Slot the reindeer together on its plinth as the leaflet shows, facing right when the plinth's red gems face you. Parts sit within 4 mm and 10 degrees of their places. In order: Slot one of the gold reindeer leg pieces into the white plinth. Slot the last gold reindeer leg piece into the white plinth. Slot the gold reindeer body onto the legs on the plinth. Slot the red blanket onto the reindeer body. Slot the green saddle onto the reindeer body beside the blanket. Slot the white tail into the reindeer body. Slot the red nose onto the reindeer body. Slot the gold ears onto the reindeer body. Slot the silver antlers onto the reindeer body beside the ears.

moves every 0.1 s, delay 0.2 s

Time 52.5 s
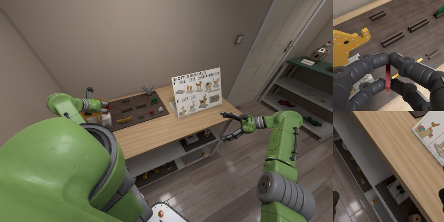C545 R580634350430562535520471593126t518426647i518574647m482574647r482426647e581603265 L406617375511571570599500484000t519506646i518493646m482491647r482509647e442617285 E533545

L463493494500480500500
L461497498500481501500
L458502503500481501500
L459506507501483501500
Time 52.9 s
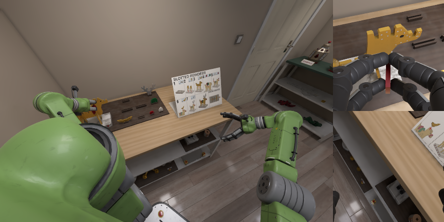C545 R580634350430562535520471593126t518426647i518574647m482574647r482426647e581603265 L389613372491571570599500513000t519506646i518493646m482491647r482509647e440615286 E533545

L464509510501487501500
L472509509500492501500
L481507506500496501500
L490504503
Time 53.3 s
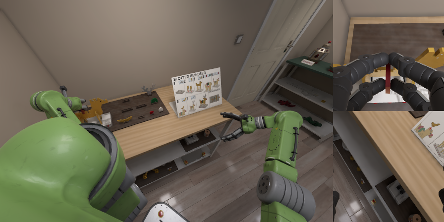C545 R580634350430562535520471593126t518426647i518574647m482574647r482426647e581603265 L372616375474571566593500536000t519506646i518493646m482491647r482509647e435614290 E533545

hold
L500499499
hold
hold
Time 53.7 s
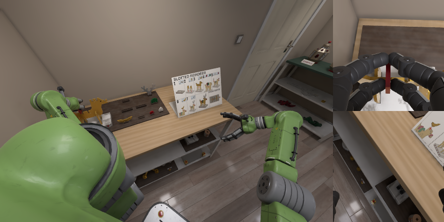C545 R580634350430562535520471593126t518426647i518574647m482574647r482426647e582603264 L366618377471571565592501540000t519506646i518493646m482491647r482509647e432614292 E533545

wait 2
L500499498501500500500
L501500497502501501500
L501501497
L501502498501500501500
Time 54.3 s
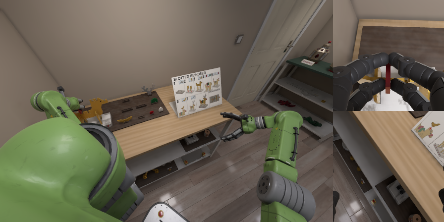C545 R580634350430562535520471593126t518426647i518574647m482574647r482426647e582603264 L366618377471570565592501540000t519506646i518493646m482491647r482509647e432614292 E533545

L500503499
L500504499
L501505498
L501505498
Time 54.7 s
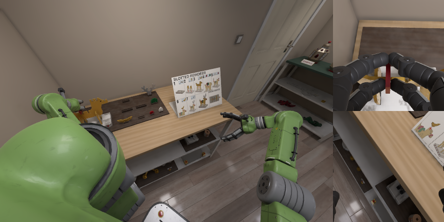C545 R580634350430562535520471593126t518426647i518574647m482574647r482426647e581603265 L366619377471569567592501539000t519506646i518493646m482491647r482509647e433616291 E533545

L500505499
L500505499
L501505498
L501504498
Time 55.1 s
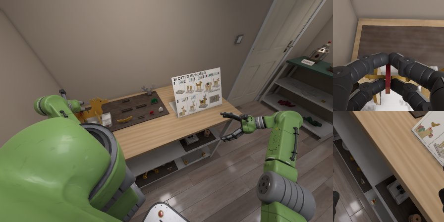C545 R580634350430562535520471593126t518426647i518574647m482574647r482426647e581603265 L366622377471569567592501539000t519506646i518493646m482491647r482509647e434617290 E533545

L500504499
L500504499
L500504498
L500505498
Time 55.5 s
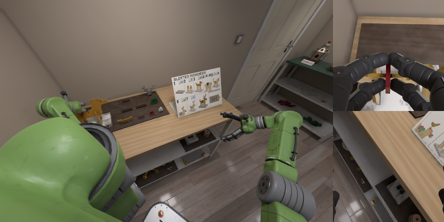C545 R580634350430562535520471593126t518426647i518574647m482574647r482426647e581603265 L366624377471569567592501539000t519506646i518493646m482491647r482509647e434618290 E533545

L500505498
L501504499
hold
L500500499
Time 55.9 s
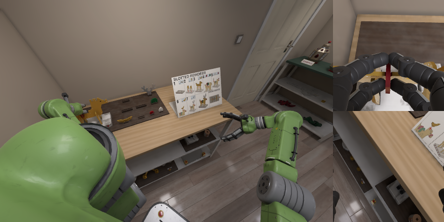C545 R580634350430562535520471593126t518426647i518574647m482574647r482426647e581603265 L366627377471569566592501539000t519506646i518493646m482491647r482509647e435619289 E533545

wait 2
L500499499t500498499m500505498
L500498499t500501499i500500499m500502498r500498498
L500497499t500507500i500494500m500497500r500504500
L500496499t500510500i500491500m500493500r500507500
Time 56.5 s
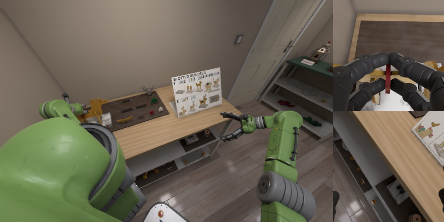C545 R580634350430562535520471593126t518426647i518574647m482574647r482426647e581603265 L366627377471569566592501539000t519506646i518493646m482491647r482509647e435620289 E533545

L501491498i500491501m500493501r500508501
L501485498m500495500r500505500
L502480498500501500500
L505477499500503500500
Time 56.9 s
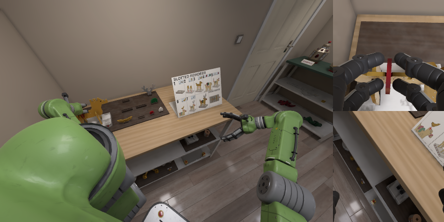C545 R580634350430562535520471593126t518426647i518574647m482574647r482426647e582603264 L366626377471569567592501539013t519515646i518486646m482485647r482515647e435619289 E533545

L514473500500507500500
L523469502501512500500
L531471505500516499500
L536476507500518499500
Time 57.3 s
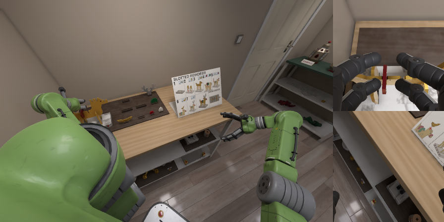C545 R580634350430562535520471593126t518426647i518574647m482574647r482426647e582603265 L369616377474569568594501534017t519516646i518483647m482483646r482517646e434615291 E533545

L538482508500518500500
L539489509500518500500
L540496511500519499500
L540501513500519499500
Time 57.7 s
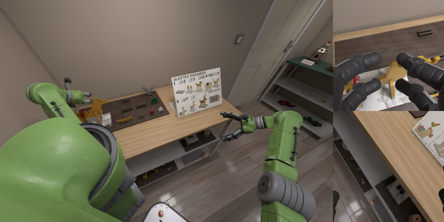C545 R580634350430562535520471593126t518426647i518574647m482574647r482426647e581603265 L384606380491568572599501511017t519516646i518483647m482483646r482517646e434609292 E533545

L539505514500519500500
L539508514500519500500
L538512515500519499500
L538515516500519499500
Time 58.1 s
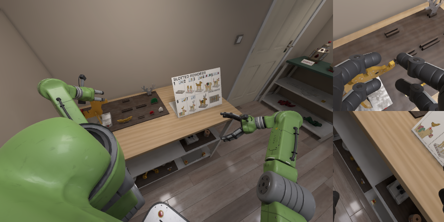C545 R580634350430562535520471593126t518426647i518574647m482574647r482426647e581603265 L402606386511569572599501483017t519516646i518483647m482483646r482517646e436608294 E533545

L537518517500519499500
L536520518501518500500
L535521519501518500500
L535523519500518499500
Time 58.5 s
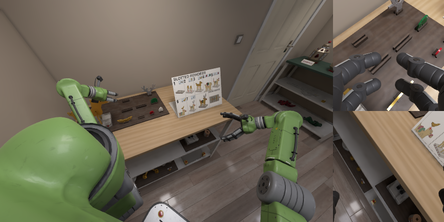C545 R580634350430562535520471593126t518426647i518574647m482574647r482426647e581603265 L419613393531569565590501456017t519516646i518483647m482483646r482517646e438609298 E533545

L533523520500518499500
L532524521500518500500
L532524522501518500500
L531524522501518500500
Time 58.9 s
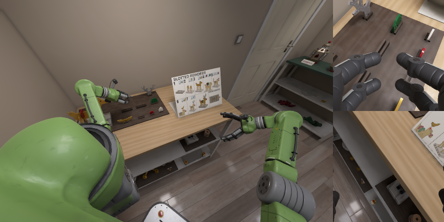C545 R580634350430562535520470593126t518426647i518574647m482574647r482426647e581603264 L434623402548569555575500434017t519516646i518483647m482483646r482517646e439609305 E533545

L531524524500518500500
L530523525500517500500
L528519524501514500500
L524515521501510500500
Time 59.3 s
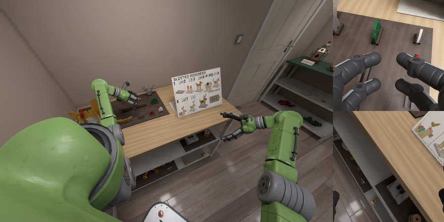C545 R580634350430562535520470593126t518426647i518574647m482574647r482426647e581603264 L448634412561569539554500416017t519516646i518483647m482483646r482517646e439607318 E533545

L517509514501506501500
L511504508
L505501503
hold
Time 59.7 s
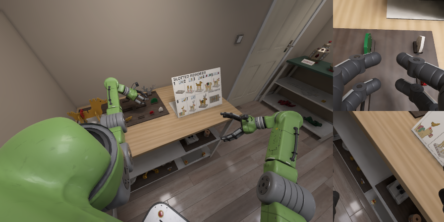C545 R580634350430562535520471593126t518426647i518574647m482574647r482426647e581603264 L459642421567568528539500408017t519516646i518483647m482483646r482517646e441601329 E533545

L500499498
hold
Re501504502 Le499504503
Le499506503 B507501500
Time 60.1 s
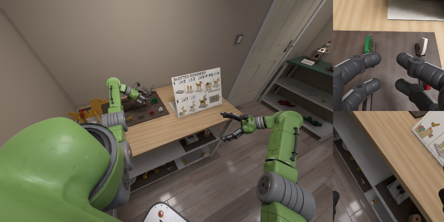C545 R580634350430562535520470593126t518426647i518574647m482574647r482426647e581603264 L460642422567569529539501408017t519516646i518483647m482483646r482517646e441601330 E533545

B519503500
B529505500
L503503504499500500500 B532506501
B528505501
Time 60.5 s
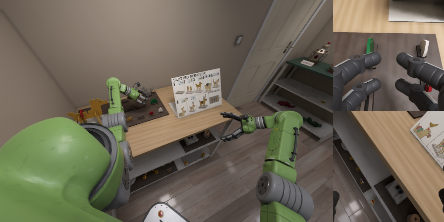C544 R581633351430562535520470593126t518426647i518574647m482574647r482426647e582605267 L461641423567568529539501408017t519516646i518483647m482483646r482517646e442603333 E533545

B517503500
hold
hold
hold
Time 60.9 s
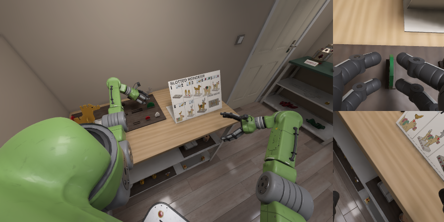C545 R580635349430562534520471594126t518426647i518574647m482574647r482426647e580604261 L460644421567569528539499408017t519516646i518483647m482483646r482517646e440602327 E532545

hold
hold
hold
hold
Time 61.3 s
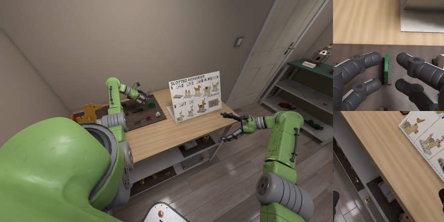C544 R581633351430562535520470593126t518426647i518574647m482574647r482426647e582605266 L460641423567568529539501408017t519516646i518483647m482483646r482517646e442602332 E533545

hold
hold
L500498496
L501504498
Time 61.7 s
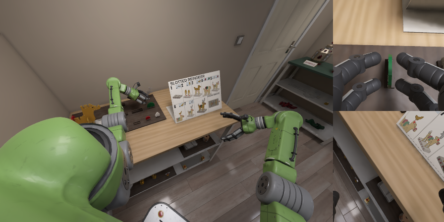C545 R580634350430562535520471593126t518426647i518574647m482574647r482426647e581604263 L460643422567569528539500408017t519516646i518483647m482483646r482517646e441602329 E533545

L502511498
L504519499
R500499499 L505522500
L505520499
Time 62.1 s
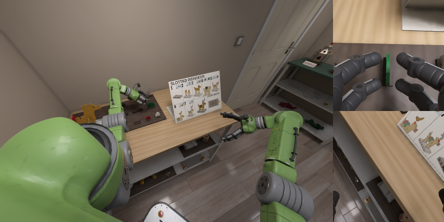C545 R580634350430562535520470593126t518426647i518574647m482574647r482426647e581604264 L460645422567568528539500408017t519516646i518483647m482483646r482517646e441603330 E533545

L504516499
L504512500
L503508500
L502504499
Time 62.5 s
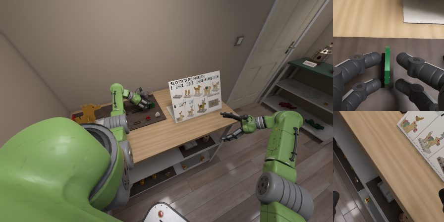C545 R580634350430562535520471593126t518426647i518574647m482574647r482426647e581604264 L462654422567568528539500408017t519516646i518483647m482483646r482517646e442606330 E533545

hold
hold
hold
hold
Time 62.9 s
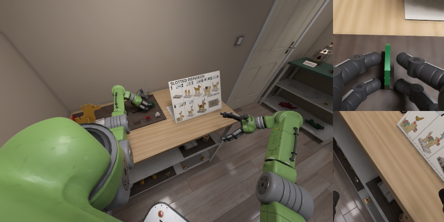C545 R580634350430562535520471593126t518426647i518574647m482574647r482426647e581604264 L463656423567568528539500408017t519516646i518483647m482483646r482517646e443607330 E533545

hold
L500498499
hold
hold
L501498498
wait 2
Lt500496500i500505500m500504500r500495500
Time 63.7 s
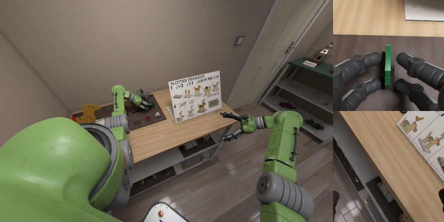C545 R580634350430562535520471593126t518426647i518574647m482574647r482426647e581604264 L463656423567568529539500408017t519516646i518483647m482483646r482517646e443607331 E533545

hold
Lt500496500i500505500m500504500
Lt500496500i500505500m500505500r500495500
Lt500496500i500505500r500495500
Lt500496500i500505500m500505500r500495500
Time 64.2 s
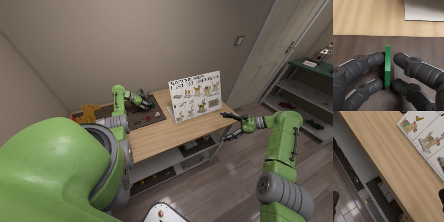C545 R580634350430562535520471593126t518426647i518574647m482574647r482426647e581604264 L463656423567568529539500408009t519513646i518488647m482486646r482513647e443607331 E533545

Lt500501500i500501500m500505500r500495500
Lt500497499i500506497m500505498r500495498
Lt500490495i500515492m500514493r500486492
Lt500484492i500523488m500522488r500477487
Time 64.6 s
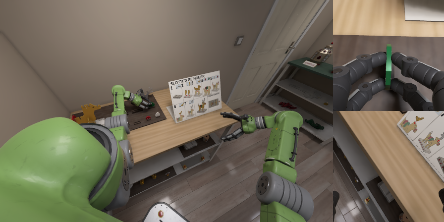C545 R580634350430562535520471593126t518426647i518574647m482574647r482426647e581604264 L463656423567568529539500408004t519510647i518490647m482490647r482509647e443607331 E533545

Lt500483491i500523487m500523487r500476486
L500497498t500484492r500477487
L500493498m500522488
L500488498
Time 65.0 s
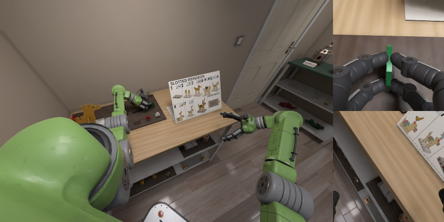C545 R580634350430562535520471593126t518426647i518574647m482574647r482426647e581604264 L463656423567568529539500408000t519509646i518492646m482492646r482508646e443607331 E533545

L499481496500499500500
L495473493500498500500
L488468486500495500500
L480465478501492500500
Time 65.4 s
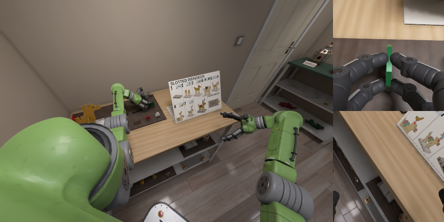C545 R580634350430562535520471593126t518426647i518574647m482574647r482426647e581604264 L463652422567568529540500408000t519509646i518492646m482492646r482508646e443606330 E533545

L474466470500489500500
L470469466500487499500
L469473464500485499500
L469476463499484499500e499511465
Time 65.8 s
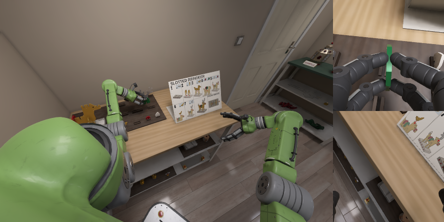C545 R580634350430562535520471593126t518426647i518574647m482574647r482426647e581604264 L455638415563569537550501413000t519509646i518492646m482492646r482508646e442608319 E533545

L469479462499483499500e501511466
L469481461500482500500e502510467
L469483461500482500500
L470486462499482500500
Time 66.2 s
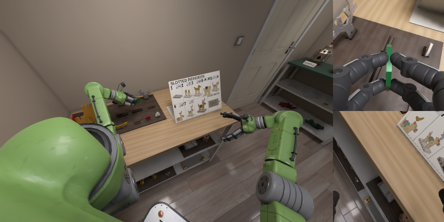C545 R580634350430562535520471593126t518426647i518574647m482574647r482426647e581604265 L441627400552568551569501428000t519509646i518492646m482492646r482508646e441613304 E533545

L472488463499482499500
L473489464500481499500
L473490465500481500500
L474492466499481500500
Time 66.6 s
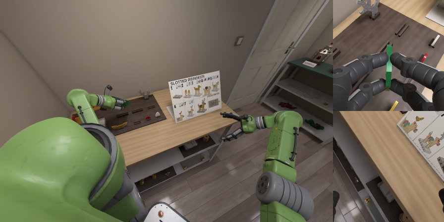C545 R580634350430562535520471593126t518426647i518574647m482574647r482426647e581604265 L427621385537568564586500450000t519508646i518492646m482492646r482508646e444616290 E533545

L474493467499482500500
Re500499501 L474494469500482500500e509507483
L473495470500481500500
L472497472499481500500
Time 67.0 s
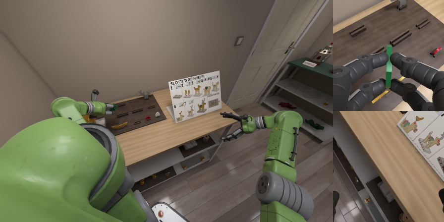C545 R580634350430562535520471593126t518426647i518574647m482574647r482426647e581604265 L415618371518568571597500475000t519508646i518492646m482492646r482508646e448618280 E533545

L470496474499481500500
L468497476500481500500
L463497481500481500500
L458499486500482500500
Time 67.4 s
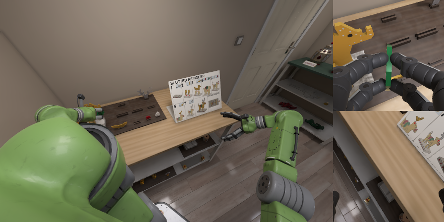C545 R580633350430562535520471593126t518426647i518574647m482574647r482426647e581603265 L403615359498568573600500503000t519508646i518492646m482492646r482508646e451619274 E533545

L455500495500484500500
L454502505500487501500
L459504514500490501500
L469506519500494501500
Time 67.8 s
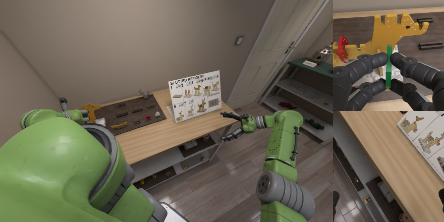C545 R580633351430562535520470593126t518426647i518574647m482574647r482426647e581603265 L385615354479568570596499529000t519508646i518492646m482492646r482508646e448618275 E533545

L480506519500497501500
L488504515i500522489
L494502509
hold
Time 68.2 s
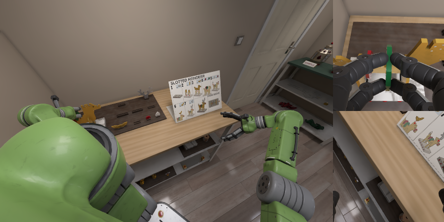C545 R580633350430562535520471593126t518426647i518574647m482574647r482426647e582603265 L371617361472569567592500538000t519508646i518492646m482492646r482508646e440617281 E533545

hold
L501499499
hold
hold
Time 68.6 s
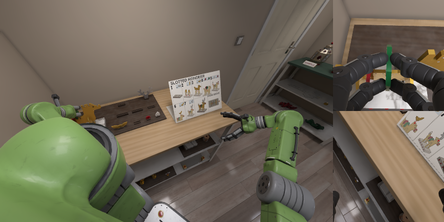C545 R580633350430562535520471593126t518426647i518574647m482574647r482426647e581603265 L369618363472568567592500539000t519508646i518492646m482492646r482508646e438617282 E533545

hold
L500500499
hold
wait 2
L500500499
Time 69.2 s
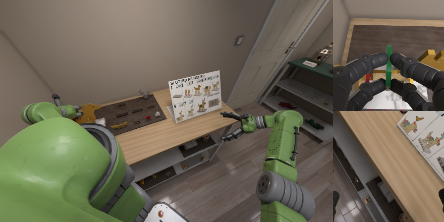C545 R580633350430562535520471593126t518426647i518574647m482574647r482426647e581603265 L369618364472568567592500539000t519508646i518492646m482492646r482508646e438617282 E533545

L500501499501499499500
L499503499
L499503499501500499500
L499503499501500499500
L500503499
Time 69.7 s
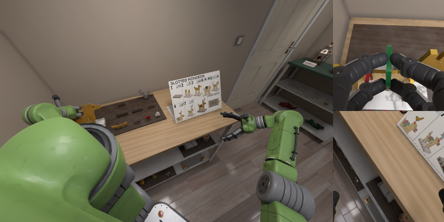C545 R580633350430562535520471593126t518426647i518574647m482574647r482426647e581603265 L368620364472568568592499539000t519508646i518492646m482492646r482508646e439617282 E533545

L501504499
L501504499
L500504498
L500504498
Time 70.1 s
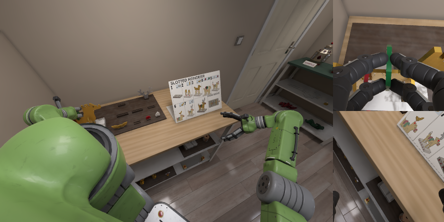C545 R580633350430562535520471593126t518426647i518574647m482574647r482426647e582603265 L368622364472568568592498539000t519508646i518492646m482492646r482508646e439618282 E533545

L500504498
L500504499
L500504499
L501504499
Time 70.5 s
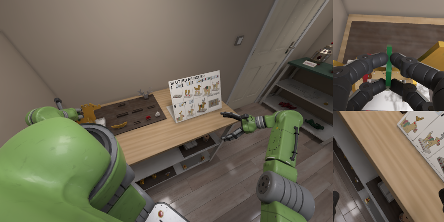C545 R580633350430562535520471593126t518426647i518574647m482574647r482426647e581603265 L368624364472568568592498539000t519508646i518492646m482492646r482508646e439619282 E533545

L501504498
L501504498
L500505498
L500505499
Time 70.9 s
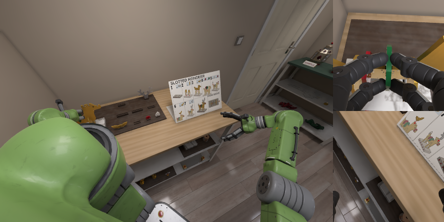C545 R580633350430562535520471593126t518426647i518574647m482574647r482426647e581603265 L368626364472568568592498539000t519508646i518492646m482492646r482508646e440620281 E533545

L500504499
L500504499
L500504498
L501504498
